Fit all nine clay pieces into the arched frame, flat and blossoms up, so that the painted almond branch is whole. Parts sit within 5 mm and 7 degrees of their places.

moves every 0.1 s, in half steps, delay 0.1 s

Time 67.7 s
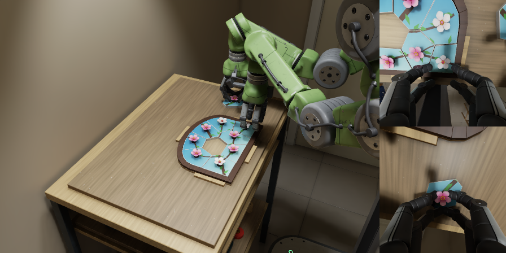C537 R536673519500600500402500521014t518486646i518515645m482506642r482495642e602627482 L544665471501600502541498591035t519524646i518473647m482477646r482524646e570613398

R503460497 L448486457500476500500
R500452496t500515493i500479491m500488495r500511494 L429490442499468498500
R493460484500492500500t500517492i500477489m500486493r500514493 L412492429497462499500
R487478464500482500500 L406490425498458501500
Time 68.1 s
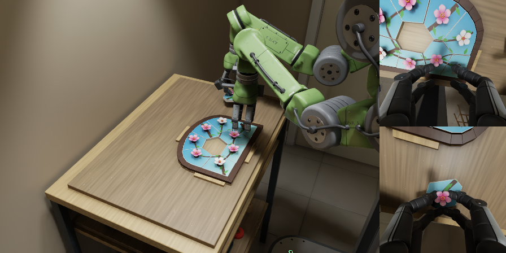C537 R536665518500600500402500521014t518486646i518515645m482506642r482495642e601625483 L534661462501600502526498597032t519524646i518476647m482476646r482524646e570612394

R478490440500468500500 L403490422498456501500
R471496419500458500500i500477490 L403490422499458503500
R465498404500450500500 L403490422497458503500
R461498397498446501500 L403490422496456502500
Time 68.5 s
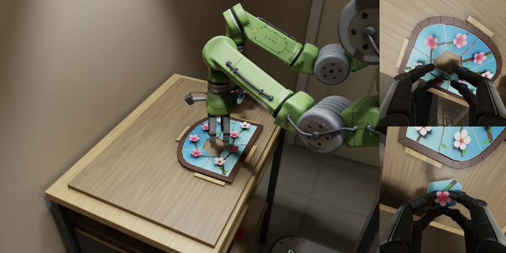C537 R532662507500600500400500499014t518486646i518515645m482506642r482495642e600623480 L513660446501600502495498600032t519524646i518476647m482476646r482524646e567611392

R461498395498444501500 L401490423498456501500
R461500395498444501500 L402490425498458501500
R460500393498442501500 L408490429498460501500
R462498394498444501500 L420492437498464501500
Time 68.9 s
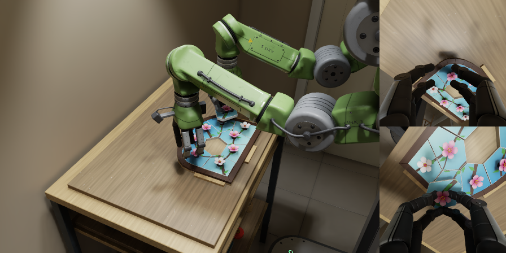C537 R523662484500600500409500459014t518486646i518515645m482506642r482495642e596622475 L492658430501600501464499593032t519524646i518476647m482476646r482524646e558610393

R462496399498446501500 L440492452499472503500
R465498406498450501500 L461494467499482503500
R473502424498460501500 L482496484
R483508446499470503500 L496498495498496501500
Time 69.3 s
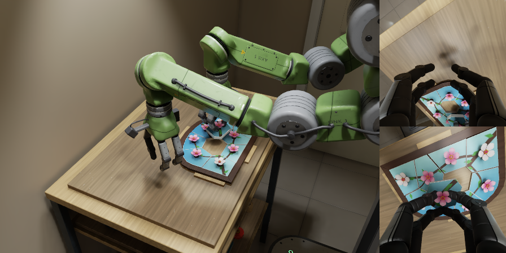C537 R514663462501600500432500426014t518486646i518515645m482506642r482495642e588620470 L478657419501600501445500583032t519524646i518476647m482476646r482524646e549609393

R492516471499484503500
R498522490498494501500
R500520500
R503516501
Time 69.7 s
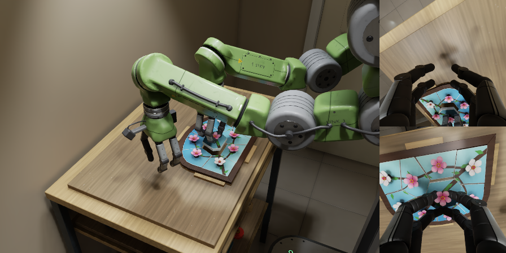C537 R511666454500600500444500417014t518486646i518515645m482506642r482495642e586621467 L477656418501600501443500582032t519524646i518476647m482476646r482524646e549609393

hold
hold
hold
R503500501
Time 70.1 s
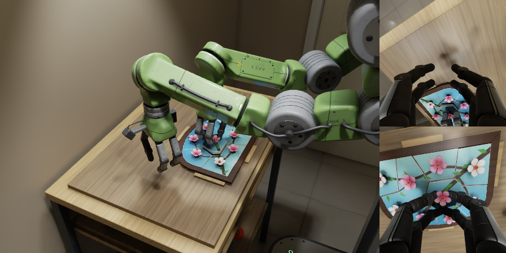C537 R511668454500600500444500417014t518486646i518515645m482506642r482495642e586622467 L477657418501600500443500583032t519524646i518476647m482476646r482524646e549609394

hold
hold
L503498503
hold
hold
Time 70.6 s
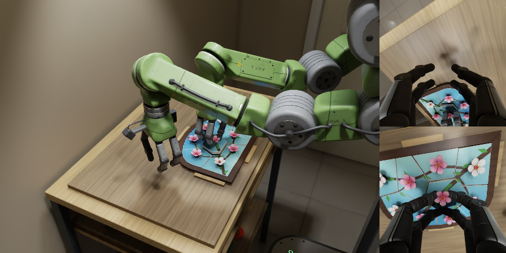C537 R511668455500600500444500417014t518486646i518515645m482506642r482495642e586622467 L477656419501600500444500583032t519524646i518476647m482476646r482524646e549609394

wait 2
R503500501502500499500
R503504503
R503506501502500499500
R503508501
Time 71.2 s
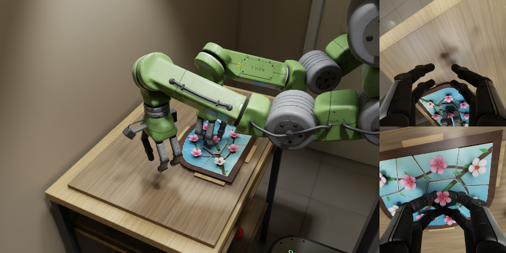C537 R512669455500600500444501417014t518486646i518515645m482506642r482495642e586622467 L477656419501600500444500583032t519524646i518476647m482476646r482524646e549609394

R503508501
R503508501
R502506499
R502504499
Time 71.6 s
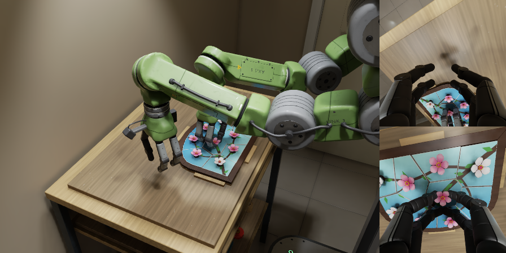C537 R512671455501600501444501417014t518486646i518515645m482506642r482495642e586623467 L477656419501600500444500583032t519524646i518476647m482476646r482524646e549609394

R503502501
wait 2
Rt500511496i500485495m500491496r500509496
Rt500503499i500496499m500498499r500502499
Rt500499500i500501500m500501500r500499500
Rt500498500i500501500m500501500r500499500
Rt500498500i500502500m500502500r500498500
Rt500498500i500502500m500502500r500498500
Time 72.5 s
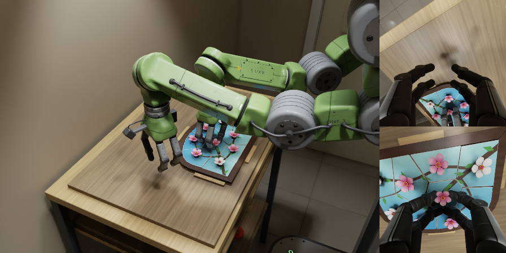C537 R512672455501600501444501417017t518484646i518517646m482508643r482493643e586623467 L477656419501600500444500583032t519524646i518476647m482476646r482524646e549609394

Rt500493500i500507500m500510501r500490501
Rt500491501i500509501m500512503r500488503
Rt500490501i500511501m500512503r500488503
Rt500492501i500510502m500508502r500492502
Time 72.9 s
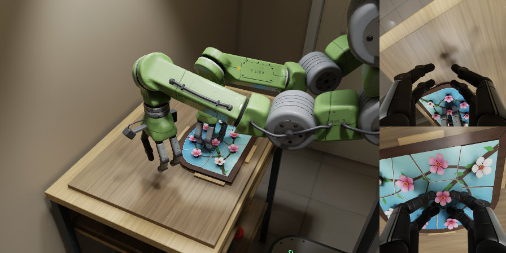C537 R512672455501600501444501417028t518478646i518522645m482517645r482483645e586623467 L477656419501600500444500583032t519524646i518476647m482476646r482524646e549609394

R503498501m500505501r500495501
R502486499t500496501i500507502r500496501
R502472499t500501499i500500501m500500501r500501500
R502458499t500509498i500487497m500490498r500510497
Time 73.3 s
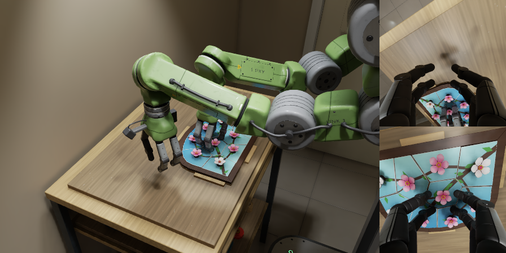C537 R512670455501600501444501417043t518471647i518530647m482523646r482477646e586622467 L477656419501600500444500583032t519524646i518476647m482476646r482524646e549609394

R503456507500502500500t500501500i500498499m500501500r500499500
R508468523500508500500t500500501i500499500m500502501r500498501e501480508 Le498502501
R516482546500514500500t500500501i500502501m500506501r500494502
R522488571500520500500t500502500
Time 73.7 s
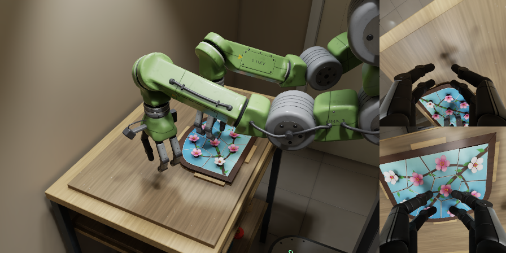C537 R512662458501600501441501420035t518474647i518525646m482522646r482478646e586619467 L477656419501600501444500583032t519524646i518476647m482476646r482524646e549609394

R529492592500526500500r500498500
R531490606500530500500
R534490612500532500500
R533490610500532500500
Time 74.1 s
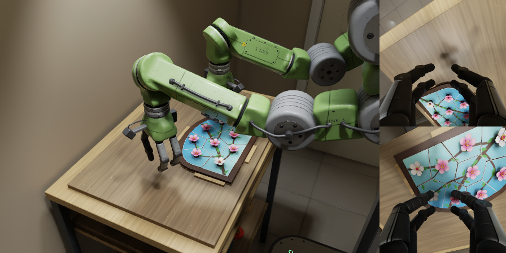C537 R518660478500600500426500433033t518476647i518524646m482524646r482476647e591619473 L477656419501600501444500583032t519524646i518476647m482476646r482524646e549609394

R533490610502532499500 L502498499
R534490612502534499500
R534490612502534499500
R534490612502532499500
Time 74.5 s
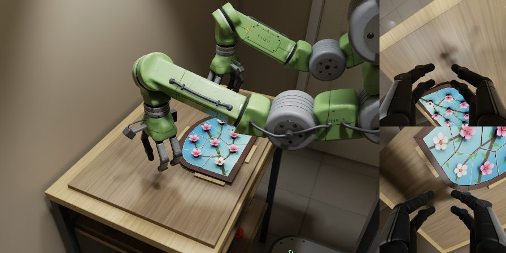C537 R525658502500600499412500453032t518476647i518524646m482524646r482476647e595619479 L477656419501600501444500583032t519524646i518476647m482476646r482524646e549609394

R531490606502530499500
R529492596502528499500
R524494579500524500500
R517494554501516502500
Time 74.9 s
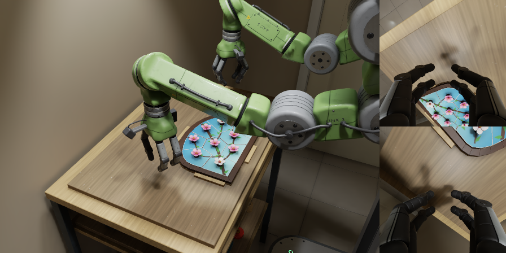C537 R531657524500600499404500473032t518476647i518524646m482524646r482476647e595618486 L477656419501600500444500583032t519524646i518476647m482476646r482524646e549609394

R510494533503510501500
R506496513
hold
hold
